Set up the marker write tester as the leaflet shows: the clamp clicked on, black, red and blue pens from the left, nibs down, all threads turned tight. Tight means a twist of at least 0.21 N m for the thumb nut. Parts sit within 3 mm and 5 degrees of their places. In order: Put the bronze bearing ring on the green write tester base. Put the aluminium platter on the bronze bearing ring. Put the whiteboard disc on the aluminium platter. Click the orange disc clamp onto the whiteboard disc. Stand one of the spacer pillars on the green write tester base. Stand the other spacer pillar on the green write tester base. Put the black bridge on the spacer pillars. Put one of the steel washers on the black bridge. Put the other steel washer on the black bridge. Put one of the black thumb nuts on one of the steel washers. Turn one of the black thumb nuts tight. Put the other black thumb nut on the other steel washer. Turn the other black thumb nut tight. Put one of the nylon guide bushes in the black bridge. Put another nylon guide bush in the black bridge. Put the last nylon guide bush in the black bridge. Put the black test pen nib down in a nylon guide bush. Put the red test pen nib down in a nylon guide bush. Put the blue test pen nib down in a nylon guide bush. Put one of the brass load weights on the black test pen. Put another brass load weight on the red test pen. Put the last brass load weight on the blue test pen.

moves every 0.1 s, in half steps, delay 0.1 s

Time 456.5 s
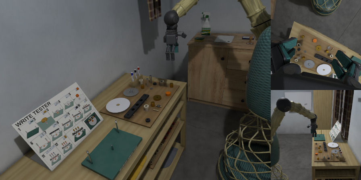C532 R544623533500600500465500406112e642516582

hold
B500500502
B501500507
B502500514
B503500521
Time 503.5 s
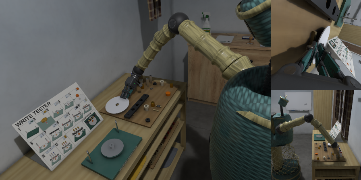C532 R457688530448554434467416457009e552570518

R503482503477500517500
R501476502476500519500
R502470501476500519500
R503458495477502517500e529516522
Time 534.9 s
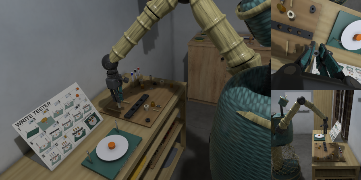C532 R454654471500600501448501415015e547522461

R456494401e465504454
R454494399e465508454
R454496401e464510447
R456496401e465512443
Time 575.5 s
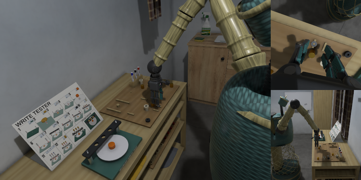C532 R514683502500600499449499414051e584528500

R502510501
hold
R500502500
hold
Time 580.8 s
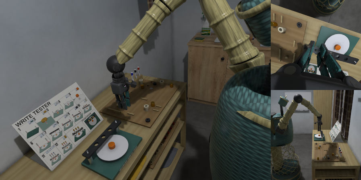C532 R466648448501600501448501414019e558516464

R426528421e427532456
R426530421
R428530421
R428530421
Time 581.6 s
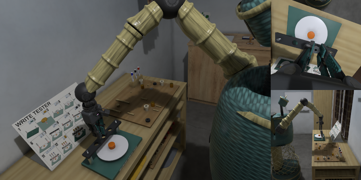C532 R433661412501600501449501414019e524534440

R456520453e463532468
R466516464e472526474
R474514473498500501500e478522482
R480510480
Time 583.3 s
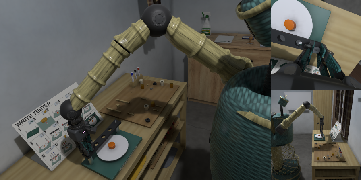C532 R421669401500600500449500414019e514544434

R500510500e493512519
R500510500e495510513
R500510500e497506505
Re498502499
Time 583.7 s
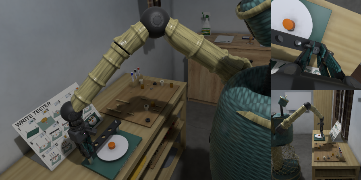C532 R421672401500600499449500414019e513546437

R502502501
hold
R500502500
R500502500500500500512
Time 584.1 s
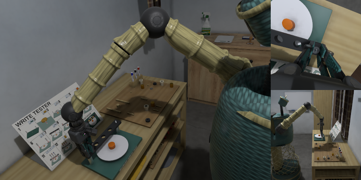C532 R421672401500600500449500414019e513546437

hold
hold
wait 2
R500496500
R500486500
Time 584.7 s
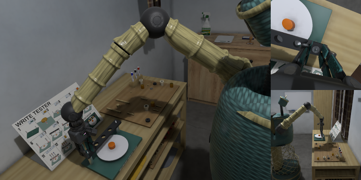C532 R421672401500600500449500414031e513545437

R503468505
R509454515
R521456539501496496500e526478536
R536468567501490490500
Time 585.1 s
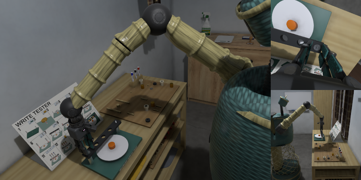C532 R423664403500600500449500414031e518541440

R545480588502484486500
R551488596503482482500
R553494597503482480500e522500566
R553500599503482480500e522504566
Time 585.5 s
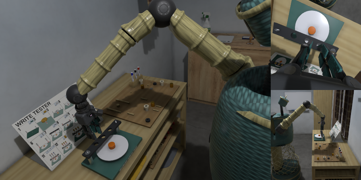C532 R433660422511599502460506409031e524539454

R550504600503480480500e520506559
R553504599503480480500e519510555
R553506597504478478500e517510552
R553508597504478478500
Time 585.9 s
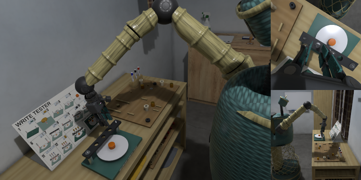C532 R444661443524597506475512404031e528541467

R553510599502478476500
R553512599502478476500e512516540
R552512601504476476500e511516538
R553512599504476476500e510514534
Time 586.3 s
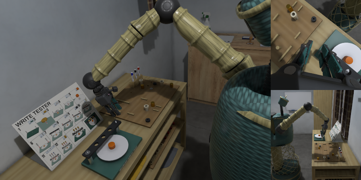C532 R454663462536593511491515402031e531542474

R553512599504476476500e508514531
R551514596504476476500e509516529
R553516599504474476500e507516529
R553516599504474476500e507514527
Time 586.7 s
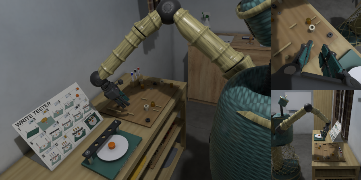C532 R465665483548585520511517402031e534545482

R553514599504476476500e506514524
R553514599504476476500e508514525
R551516598504476478500e508514525
R551518598504476478500e507514522
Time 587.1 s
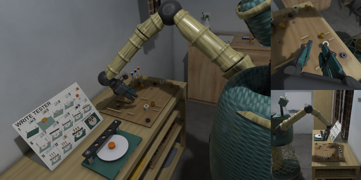C532 R478669507558574533534515407031e537549490

R551516598506478479500e507516522
R551516596506478479500e508516523
R551518596504478478500e508516523
R551520598503478480500e508516525
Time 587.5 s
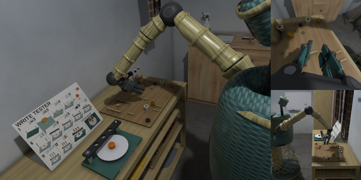C532 R487672526562565543548511413031e538552494

R547520595503480482500e510516523
R548520591505480483500e510516523
R544518584504482485500e509516521
R537518572503486488500e507516520
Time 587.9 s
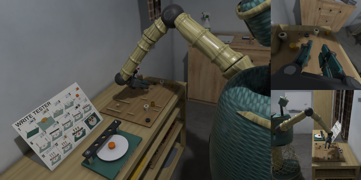C532 R498676546564556553562504421031e541555500

R528518557503490490500
R525518546502492492500
R516516533501494496500
R510514523
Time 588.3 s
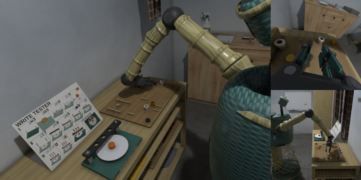C532 R505680560564550559568500426031e542559504

R505512512
R503508503
R500504500
hold
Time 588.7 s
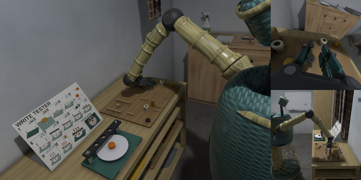C532 R507683563563550560569500427031e542561505

hold
R500506500
R498512499e498512508
R498522499
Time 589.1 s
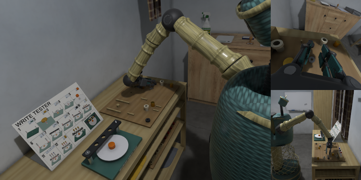C532 R507684563563550560569500427031e541561505

R498528501
R498526499
R501520498
R501512498
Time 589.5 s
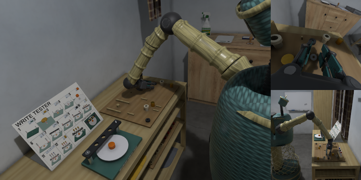C532 R506690563563550560569500427031e539566506

hold
R500504500
hold
hold
R500504500500500500489
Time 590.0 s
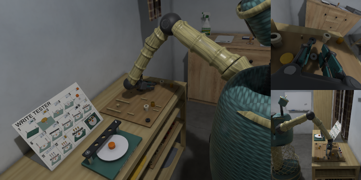C532 R506690563563549560569500427032e539566506

hold
hold
R500504500499500502496
hold
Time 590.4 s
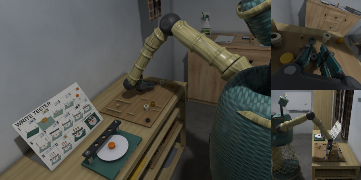C532 R506690563563549560569500427022e538566506

hold
R500500500
R500496500
R500490500
R500484500
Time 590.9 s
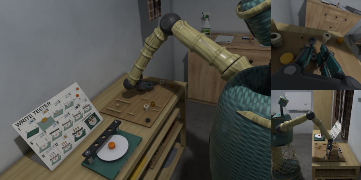C532 R506690563563550560569500427022e539566506

R501486498e510494503
hold
R500498500
hold
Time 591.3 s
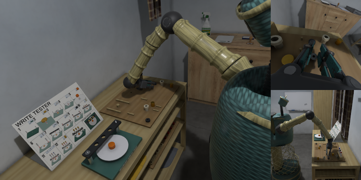C532 R506688563563550560569500427022e540564506

hold
hold
R501492498
R498482493
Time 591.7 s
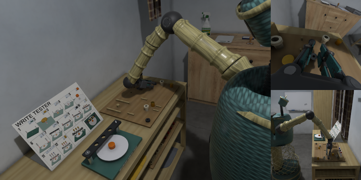C532 R506688563563550560569500427022e540564506

R491470481500496500500
R482462466500490500500
R471458445500486500500e500458469
R466460425500482500500e496456462
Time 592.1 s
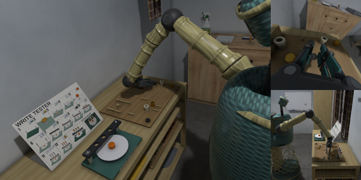C532 R504682559561550562571500430022e541559503

R459462413500478500500e488456451
R454466407500476500500e486458445
R453470405500474500500e484462444
R453474403500472500500e484464444
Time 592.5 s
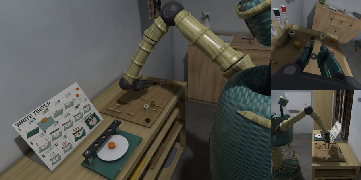C532 R496674541550550571582500443022e539549493

R453476403500470500500e484466444
R453476403500470500500e486470443
R453478403500470500500e486472443
R451480402500470500500e486474445
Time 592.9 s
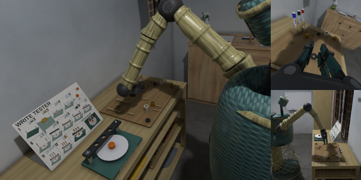C532 R484668518530550581594500465022e535540477

R451482402498468499500e486476445
R451482402498468499500e489478446
R451482402500470500500e489482446
R452484400500470500500e488486445
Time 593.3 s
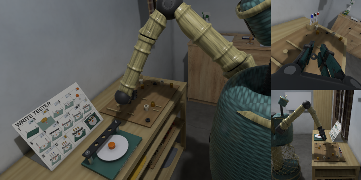C532 R475665499513550586599500485022e532536468

R452486400500470500500e487486447
R452488400500472500500e487488449
R453490405500474500500e486492451
R456492408500474500500e486496453
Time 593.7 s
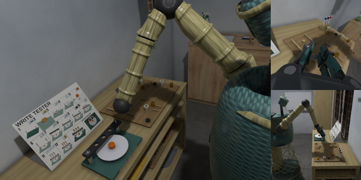C532 R464661477494550587600500507022e529534455

R460494417500478500500e486498457
R465496427500482500500e487502463
R470500440498486499500
R475504452498490501500
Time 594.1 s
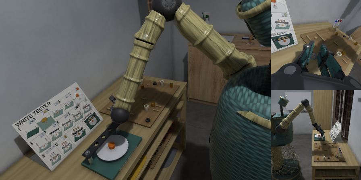C532 R455660458479549584597499524022e526534444

R482506464499494502500
R488506474
R493504486500498500500
R497504495e495506505
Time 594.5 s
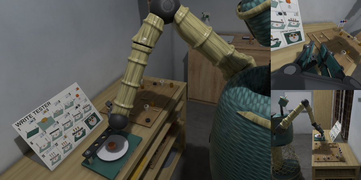C532 R451661450476550583596500528022e524535440

hold
R500502500
hold
hold
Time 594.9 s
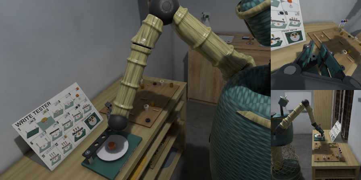C532 R451662450475550583596500529022e523535441

hold
R501504498
R501508496
R501510498
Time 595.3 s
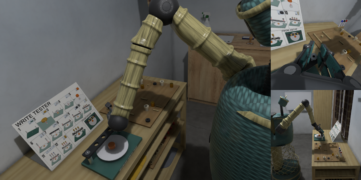C532 R451663450475550583596500529022e523536441

R500510500
R500510500
R500510500
R500510500
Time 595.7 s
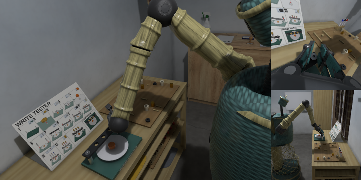C532 R451665450475550583596500529022e521537440

R500510500
R500510500
R500510500
R500510500
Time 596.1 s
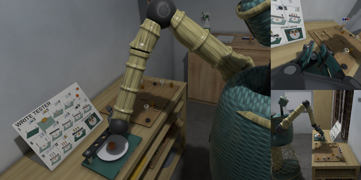C532 R451667450475550583596500529022e520538440

R501510498
hold
hold
R500502500
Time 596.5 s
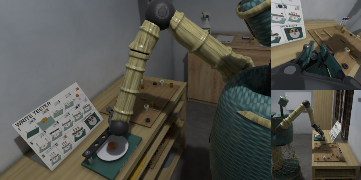C532 R451668450475550583596500529022e519539439

hold
R500500500
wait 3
R500500500500500500510
R500500500500500500508
hold
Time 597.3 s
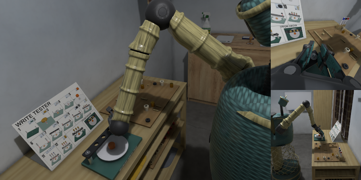C532 R451668450475550583596500529031e519539439

hold
hold
R500494500
R500488500
R502472501498502499500
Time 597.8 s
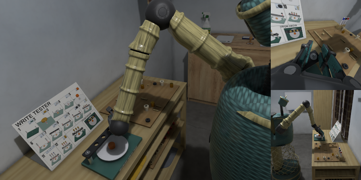C532 R451668450475550583596500529030e520538439

R504460501496504501500
R515458506491510504500e533472531
R526466513484518506500
R534478519478524507500
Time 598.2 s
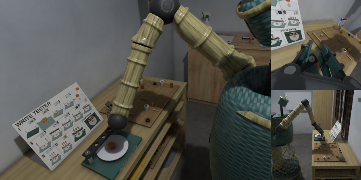C532 R453661450478552582597502525030e525534442

R542492521475526508500
R544502520475526508500
R542508519475526508500e536498569
R539512518475526508500e533504573
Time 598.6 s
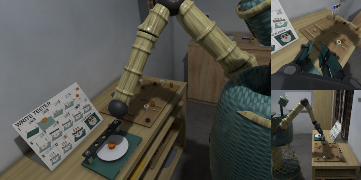C532 R461658454489565575599511506030e533530455

R536516520475524508500
R535518517475524508500
R535518515474526506500
R535518515474526506500
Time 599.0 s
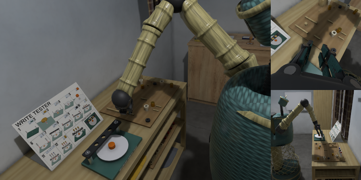C532 R470662459498579561597516482030e542531473

R533518517475526508500
R533520515475526508500e541518571
R533520515475524508500e543522573
R533522517475524508500e546522570
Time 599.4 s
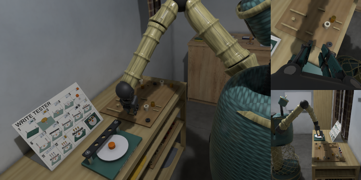C532 R478666462504589545590516461030e551535488

R533522515475526508500e547524566
R533524515475526508500
R533524515475524508500
R533524515475524508500
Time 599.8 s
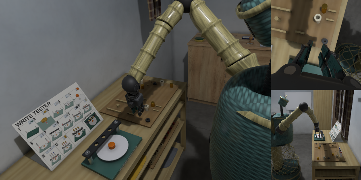C532 R485672465504596526580512442030e561540502

R531524514476524506500
R529526514478522505500
R526526513482518506500
R520524509486514507500e535530540
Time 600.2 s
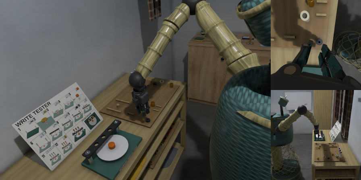C532 R491676468503599511570505429030e569545511

R515522506488512505500e528528534
R509520504491508502500
R505516503494506500500
R504512501
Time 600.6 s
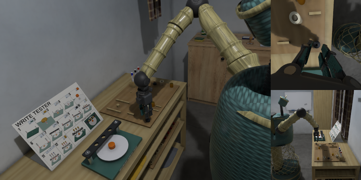C532 R494681470500600501563501422030e575551518

R502508501
hold
hold
R501500498
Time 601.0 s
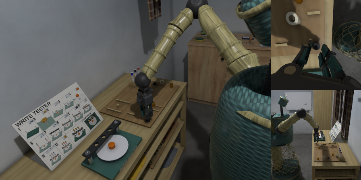C532 R495683470500600500562500421030e575552519

hold
R501500498500500500514
hold
hold
hold
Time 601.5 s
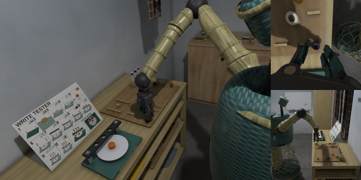C532 R495683470500600500562500421044e575552519

hold
R500506500
R500512500
R501524498
R502534499e484516506
